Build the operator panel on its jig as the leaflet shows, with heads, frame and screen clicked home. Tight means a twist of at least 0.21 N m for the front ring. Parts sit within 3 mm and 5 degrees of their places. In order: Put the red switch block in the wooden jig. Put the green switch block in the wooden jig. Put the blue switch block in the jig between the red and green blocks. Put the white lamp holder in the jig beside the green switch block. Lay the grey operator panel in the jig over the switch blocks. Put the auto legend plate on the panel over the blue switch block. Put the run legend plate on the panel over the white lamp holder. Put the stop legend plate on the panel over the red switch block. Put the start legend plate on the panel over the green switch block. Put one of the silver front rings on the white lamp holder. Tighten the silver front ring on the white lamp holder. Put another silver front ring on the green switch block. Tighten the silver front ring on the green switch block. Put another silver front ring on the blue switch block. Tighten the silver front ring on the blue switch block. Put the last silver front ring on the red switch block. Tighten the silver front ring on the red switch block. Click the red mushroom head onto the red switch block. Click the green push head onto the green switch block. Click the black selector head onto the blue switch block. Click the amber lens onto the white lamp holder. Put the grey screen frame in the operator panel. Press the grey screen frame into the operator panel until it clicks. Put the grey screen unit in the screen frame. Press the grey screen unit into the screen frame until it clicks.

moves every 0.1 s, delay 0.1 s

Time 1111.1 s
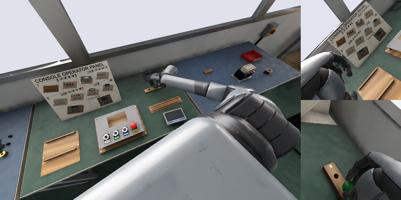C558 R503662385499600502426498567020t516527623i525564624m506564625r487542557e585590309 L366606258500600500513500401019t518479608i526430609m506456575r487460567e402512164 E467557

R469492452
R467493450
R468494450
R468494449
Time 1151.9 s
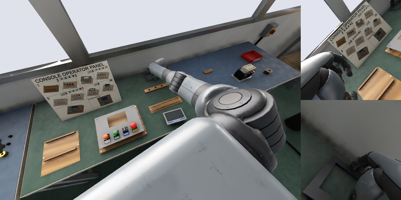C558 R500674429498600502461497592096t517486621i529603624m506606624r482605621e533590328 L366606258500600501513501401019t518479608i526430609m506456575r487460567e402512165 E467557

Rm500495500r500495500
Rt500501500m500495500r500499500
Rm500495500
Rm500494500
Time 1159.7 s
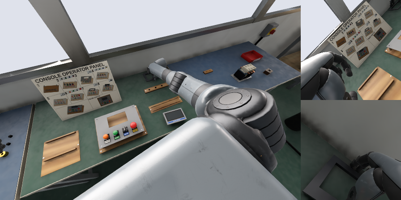C558 R500674429499600502461498592096t517485619i529608622m506609623r482604621e533590328 L366606258500600501513501401019t518479608i526430609m506456575r487460567e402512165 E467557

R497484495m500501499r499506498
R494482488
R488485476t500489496i500503499m500502499r499505499
R483490465500499500500t500495499e533516482
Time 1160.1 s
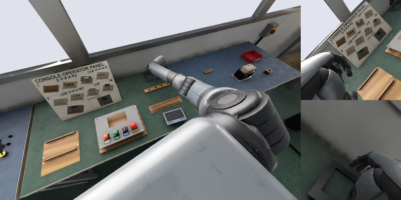C558 R498667425499600502461497592096t517484619i529608622m506610623r482609619e544594324 L366606258500600500513500401019t518479608i526430609m506456575r487460567e402512164 E467557

R479494458t500499500i500502499r500501500e528516480
R477497455
R480499461t500503501m500501500
R485499472
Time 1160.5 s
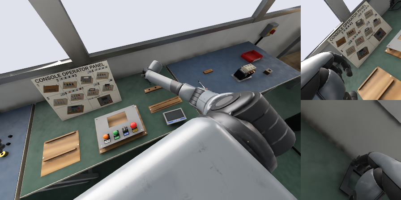C558 R491665409499600503461497592096t517482619i530610621m506611622r482611619e556601315 L366606258500600501513500401019t518479608i526430609m506456575r487460567e402512165 E467557

R492499485
R498499496
R505498510
R510498522
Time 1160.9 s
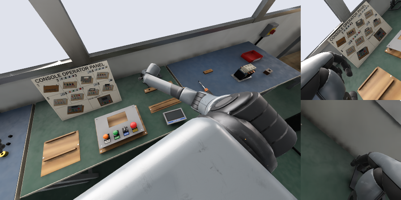C558 R487664402499600502461497592096t517483620i530610621m506612622r482611619e558604312 L366606258500600501513501401019t518479608i526430609m506456575r487460567e402512165 E467557

R516498534
R521498541
R522498542
R520498539
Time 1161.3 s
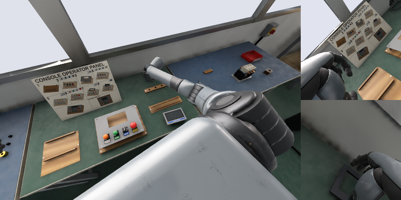C558 R495663417499600502460498592096t517483620i530610621m506612622r482611619e554599319 L366606258500600501513501401019t518479608i526430609m506456575r487460567e402512164 E467557

R515498529
R509498519
R504499509
hold
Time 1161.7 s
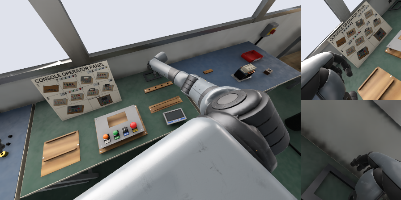C558 R500663429498600502460498592096t517483620i530610621m506612622r482611619e546592326 L366606258500600501513501401019t518479608i526430609m506456575r487460567e402512164 E467557

hold
R502509499
R504517499500501500500
R503523499
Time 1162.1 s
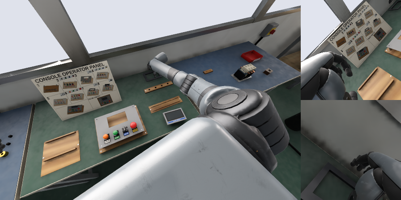C558 R501665429499600502460498592096t517483620i530610621m506612622r482611619e545592326 L366606258500600501513501401019t518479608i526430609m506456575r487460567e402512165 E467557

R501524499
R500519499
R500512500
R500505500501500499500
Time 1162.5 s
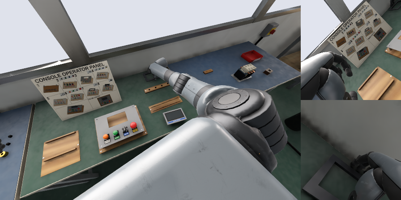C558 R501673428499600502461498592096t517483620i530610621m506612622r482611619e537592327 L366606258500600501513501401019t518479608i526430609m506456575r487460567e402512164 E467557

R500501500
Rm500499500
hold
hold
R501502500
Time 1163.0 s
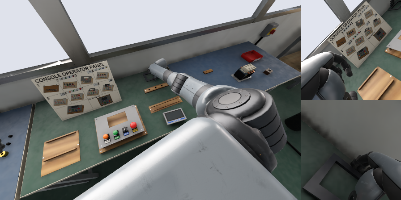C558 R501675429499600503461497592096t517483620i530610621m506611622r482611619e535591327 L366606258500600501513501401019t518479608i526430609m506456575r487460567e402512165 E467557

hold
R501502499
hold
R501502500t500500499
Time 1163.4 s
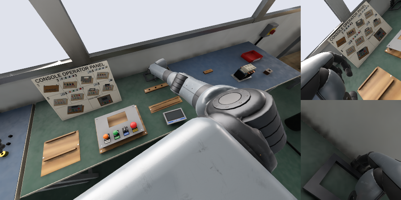C558 R501675429499600503461497592096t517483620i530610621m506611622r482611619e534591327 L366606258500600501513501401019t518479608i526430609m506456575r487460567e402512165 E467557

Rm500500501
hold
Rt500501500
R501501500
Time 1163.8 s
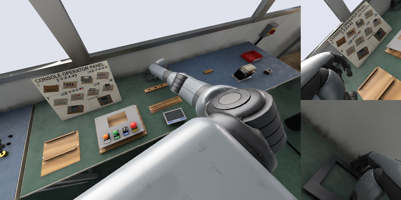C557 R501675429499600503461497592096t517482619i530610621m506611622r482611619e534591327 L366606258500600501513501401019t518479608i526430609m506456575r487460567e402512165 E467557

R501500500t500501501i500496502m500496502r500497502
Rt500502502i499494503m500494502r501494502
Rt500503502m500493501
Rt500504502i500496502r500495500
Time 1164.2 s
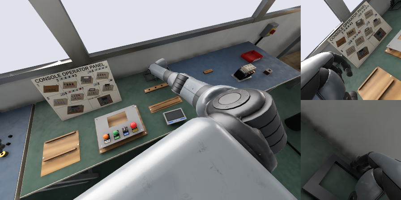C558 R501674429499600503461497592096t517483620i529607623m506610624r482608621e535591327 L366606258500600501513501401019t518479608i526430609m506456575r487460567e402512164 E467557

Rt500505502i500496501m500495501r500495500
Rr500495500
Rt499500500m500493501r501494500
Rr500499500
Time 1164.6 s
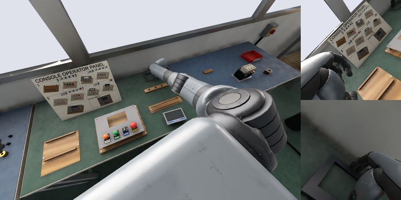C558 R501674429499600503461497592096t517486621i529603624m506606624r483601621e535591327 L366606258500600501513501401019t518479608i526430609m506456575r487460567e402512165 E467557

hold
Rt500501500m500494500
Rm500494500
Rm500494500
Rt500504502i500497501m500498501r500499500
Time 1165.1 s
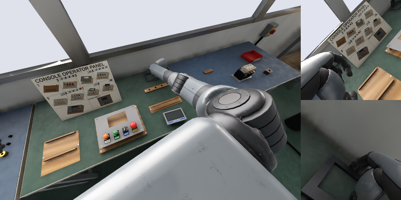C558 R501674429499600503461496592096t517484621i529602624m506601624r483601621e535591327 L366606258500600501513501401019t518479608i526430609m506456575r487460567e402512165 E467557

Rt500506502
Rr500498500
hold
Ri500497501
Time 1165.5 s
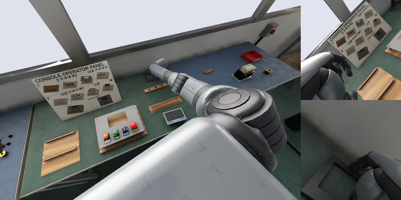C558 R501674429499600504461496592096t517485621i529601625m506601624r483600621e535591327 L366606258500600501513501401019t518479608i526430609m506456575r487460567e402512165 E467557

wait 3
R500503499
hold
hold
R500499499
R500495499
R500489500
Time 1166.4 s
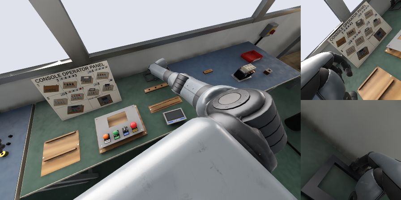C558 R501674429499600503461497592096t517485621i529601625m506601624r483600621e536592327 L366606258500600501513501401019t518479608i526430609m506456575r487460567e402512165 E467557

R500482499
R496472494
R493465488e536504493
R489466479
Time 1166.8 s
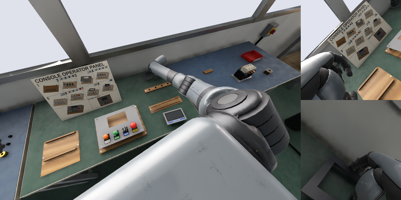C558 R501668428500600503461497592096t517485621i529601625m506601624r483600621e545594325 L366606258500600500513500401019t518479608i526430609m506456575r487460567e402512164 E467557

R484470471
R480477464
R479485461
R478491459500500500500
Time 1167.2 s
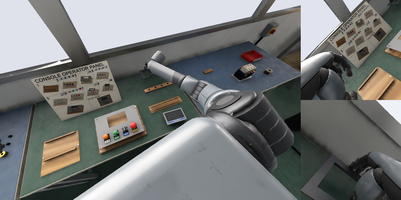C558 R495654418499600503461497592096t517485621i529601625m506601624r483600621e558597319 L366605258500600500513500401019t518479608i526430609m506456575r487460567e402512164 E467557

R477494459
R476497458
R477498458i500498500r500498501
R477499458
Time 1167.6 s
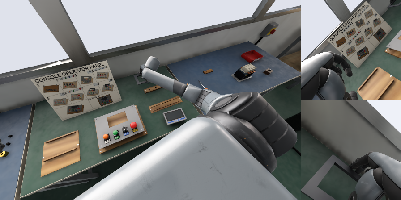C558 R485650397499600504462496592096t517485621i529601625m506601624r483600621e562602312 L366605258500600500513500401019t518479608i526430609m506456575r487460567e402512164 E467557

R477499458e498509488
R477498458e497508489
R477498458500500499500t499505502m500497500r500501500
R477498459
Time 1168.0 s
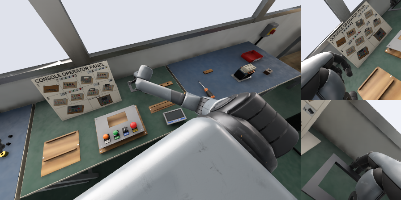C558 R476649381499600504462496592096t517485621i529601625m506601625r483599621e562607306 L366606258500600501513501401019t518479608i526430609m506456575r487460567e402512165 E467557

R478498459
R478498458
R477498458
R477498458e487508490
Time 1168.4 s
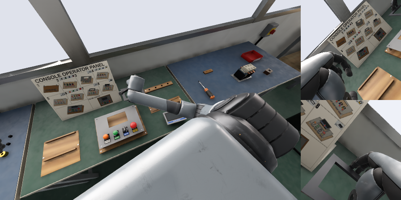C558 R467648363500600504462496592096t516485621i529601625m506601624r483600621e558612300 L366606258500600500513500401019t518479608i526430609m506456575r487460567e402512164 E467557

R478498458e487507491
R478499458
R478500458500500499500t501505501m500498500
R477502459
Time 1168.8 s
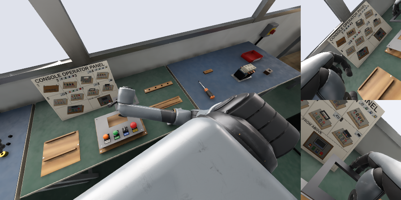C558 R456647343500600504462496592096t516485621i529601625m506601624r483600621e552615295 L366606258500600500513500401019t518479608i526430609m506456575r487460567e402512164 E467557

R478505459
R480512462
R483517468t500503501i500496501e488504490
R490519480e494502495
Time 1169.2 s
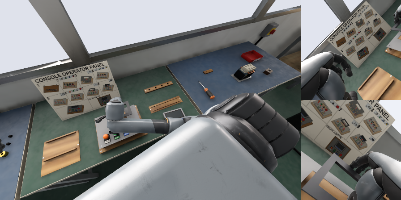C558 R447649327500600504462496592096t517487621i529602624m506602624r483600621e545618289 L366606258500600501513501401019t518479608i526430609m506456575r487460567e402512165 E467557

R496518492
R500511498
hold
R500500500
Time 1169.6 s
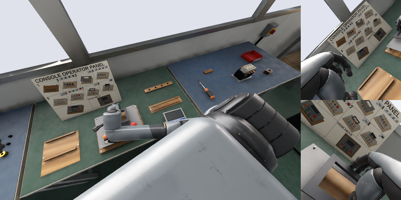C558 R443657320501600504462497593096t517486621i529601625m506601624r483600621e543619287 L366606258500600501513501401019t518479608i526430609m506456575r487460567e402512164 E467557

hold
R500500500
R500504500501500498500
R499507499502499496500
R499507499501499497500
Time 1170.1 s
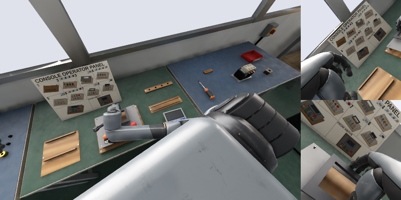C558 R443657320501600504462497592096t517486621i529601625m506601624r483600621e543619287 L366606258500600501513501401019t518479608i526430609m506456575r487460567e402512165 E467557

R500505499
R500504499
R500503500
R500503500
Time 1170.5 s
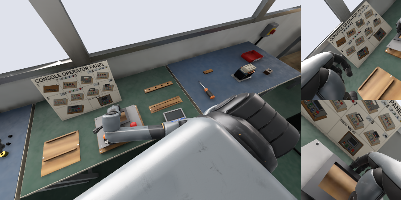C558 R443660319504600505461497592096t517486621i529601625m506601624r483600621e542619287 L366606258500600501513501401019t518479608i526430609m506456575r487460567e402512164 E467557

R500503500
hold
hold
hold
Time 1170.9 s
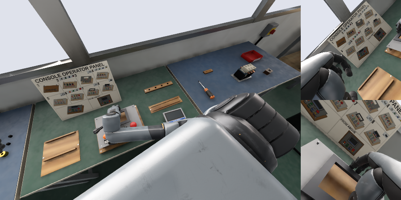C558 R443661319504600506461496592096t516485621i529601625m506601624r483600621e541619287 L366606258500600501513501401019t518479608i526430609m506456575r487460567e402512165 E467557

hold
hold
R500503499
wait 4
R500502500
R500502501
R499502500
hold
hold
hold
R499502500499500501500
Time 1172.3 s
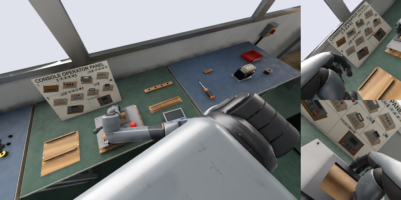C558 R443661319504600506461496592096t516485621i529601625m506601624r483600621e541619287 L366605258500600501513501401019t518479608i526430609m506456575r487460567e402512165 E467557

hold
R499502499
Rt502504502
R500502499
hold
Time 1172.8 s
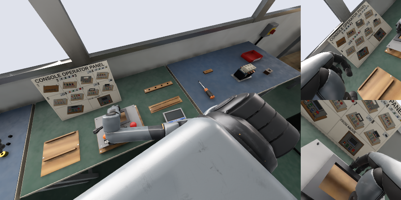C558 R443661319503600506462496592096t516485621i529601625m506601624r483600621e541619287 L366605258500600501513501401019t518479608i526430609m506456575r487460567e402512165 E467557

R501502500
R500502501
R499502501
R498502500
R498502499
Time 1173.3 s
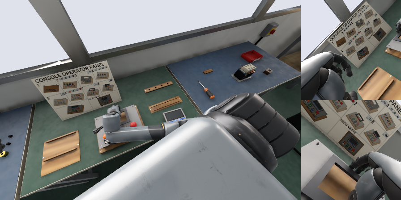C558 R443661320503600505462496592096t516485621i528600625m506601624r483600621e541619287 L366605258500600501513501401019t518479608i526430609m506456575r487460567e402512165 E467557

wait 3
Rt501502501i500499500m500499500
R498502499t501500500i500499500m500499500
Rt500499500i500501500m500501500r500501500
Rt500499499i500502500m500502500r500502500
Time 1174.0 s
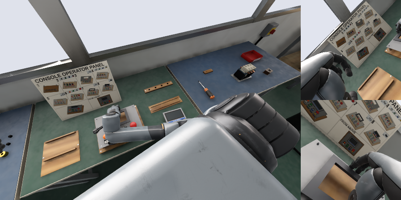C558 R442661319503600506462496592096t516484621i529600625m506601624r483600621e541619287 L366605258500600501513501401019t518479608i526430609m506456575r487460567e402512165 E467557

Rt500497498i500502500m500503500r500503500
Ri500503499m500504500r500504500
Rt501496498i501508497m500510499r499508498
Rt501499499i501508496
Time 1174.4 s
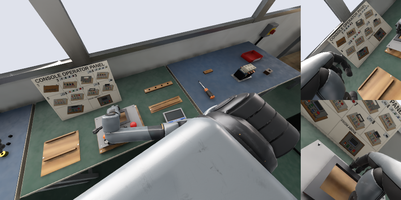C558 R442661319503600506462496592096t516482619i529603624m506603624r482603621e541619287 L366606258500600501513501401019t518479608i526430609m506456575r487460567e402512165 E467557

Rt501501500i501507497m500504499
Ri500501499
Ri500499501m500499500
Rt501501501i500498501
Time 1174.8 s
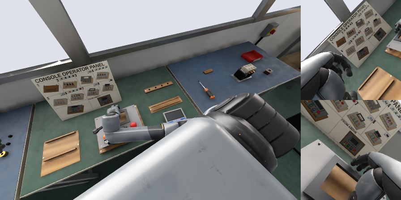C558 R442661319503600505461497592096t517481618i530611621m506611623r482610619e541619287 L366606258500600501513501401019t518479608i526430609m506456575r487460567e402512164 E467557

hold
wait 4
R501500500
hold
hold
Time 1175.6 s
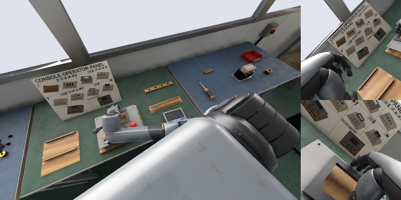C558 R442661319503600505461497592096t517482619i529609622m506610623r482610619e541619287 L366606258500600501513501401019t518479608i526430609m506456575r487460567e402512165 E467557

hold
R502496500500500501500
R504491499499500502500t499500500
R504489498498500503500t499501500
R503490498498500503500t500502501
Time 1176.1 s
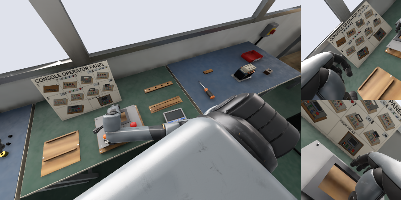C558 R443659319502600504462497592096t517482619i529609622m506610623r482610619e543619286 L366606258500600501513501401019t518479608i526430609m506456575r487460567e402512164 E467557

Rt500502501
hold
hold
Rt500505503i499495503m500495502r500495502
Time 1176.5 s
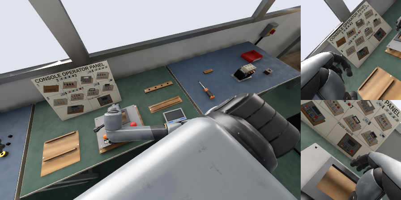C558 R444657318499600503462497592096t517483620i529609622m506610623r482610619e544619286 L366606258500600501513501401019t518479608i526430609m506456575r487460567e402512165 E467557

Rt500510504i499489503m500489502r501490502
Rt500512503i499489502m500489501r501489501
Rt500511501i499492501m500489500r501489500
Rt500512500i499494500m500488500r501489500
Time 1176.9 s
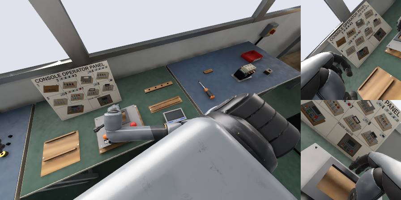C558 R444657318499600503462497592087t517495624i528598625m506599624r483599621e544619286 L366606258500600501513501401019t518479608i526430609m506456575r487460567e402512165 E467557

Rt500504500i499494500m500495500r500495500
Rt500505500i500495500m500495500r500496500
Ri500498500m500499500
Rt500516500i499492501m500495500r500498500
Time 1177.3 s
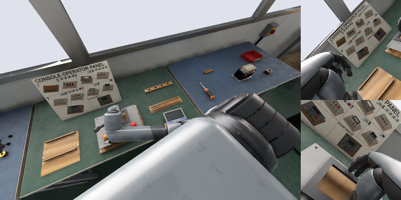C558 R444657318499600503462497592071t517503624i528591625m506590624r483591621e544619286 L366606258500600501513501401019t518479608i526430609m506456575r487460567e402512164 E467557

Rt500502500i500498500m500499500
R500501500t500497500
R500503500
R500505500
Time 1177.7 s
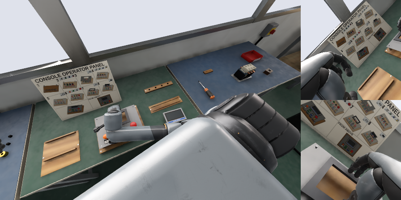C558 R444657318499600503462497592065t517507624i527588625m506589624r484589621e544619286 L366606258500600501513501401019t518479608i526430609m506456575r487460567e402512165 E467557

R501506500
R501506500
R501507500
R501509500
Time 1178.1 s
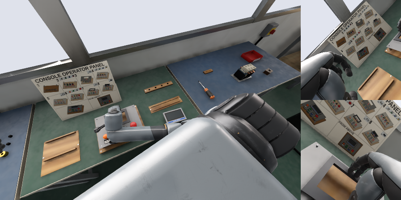C558 R443658318499600502462497592068t517505624i527589625m506589624r484589621e544619286 L366606258500600501513501401019t518479608i526430609m506456575r487460567e402512165 E467557

R501511500
R501513499
R501514499
R502515500t501500500
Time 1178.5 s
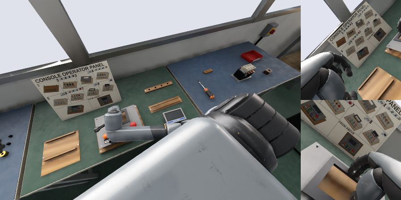C557 R443659319499600502462498592068t515504623i527589625m506589624r484589621e543619286 L366606258500600501513501401019t518479608i526430609m506456575r487460567e401512165 E467557

Rt502500500
hold
Rm500501501
hold
R502508499t503501501e504499502
R502497499
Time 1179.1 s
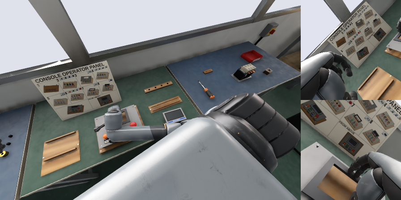C557 R443659319499600501462498592068t515504623i527589625m506589624r484589621e543619286 L366606258500600501513501401019t518479608i526430609m506456575r487460567e401512165 E467557

R502486500
R500476501t501500500
R500479500t499500500
R500490499
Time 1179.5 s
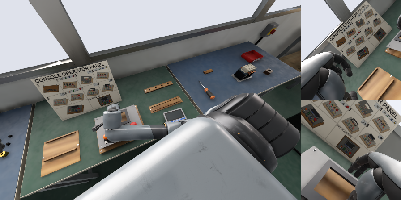C558 R444653318499600502462498592068t518505624i527589625m506590625r484589621e544619286 L366606258500600500513500401019t518479608i526430609m506456575r487460567e402512164 E467557

hold
hold
hold
hold
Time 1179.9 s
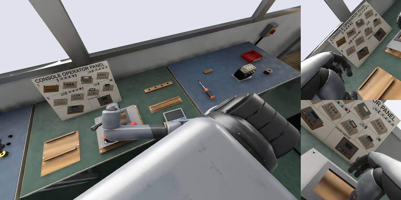C558 R444651318499600503462497592068t517505624i527589625m506590625r484589621e543619287 L366606258500600501513501401019t518479608i526430609m506456575r487460567e402512165 E467557

R507494500t500496500i500503500m500503500r500503500
R516490501500501500500t500491500i501509500m500508500r499509500
R530491502t500486499i501511501m500513500r499511500
R543494503500501500500t500487498i501510500m500514500r499510500e540496497
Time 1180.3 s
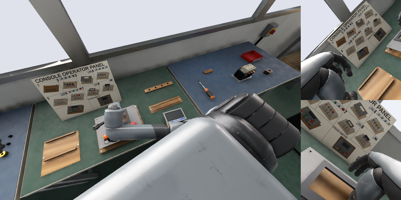C558 R447649318499600503462497593076t517500624i528593625m506593625r483593621e546619286 L366606258500600501513501401019t518479608i526430609m506456575r487460567e402512165 E467557

R554497505500502500500i501508498m500509499r499507500e552492494
R560500505500502500500r499506500e558486489
R563502504500502500500e561480486
R563503505e561473484
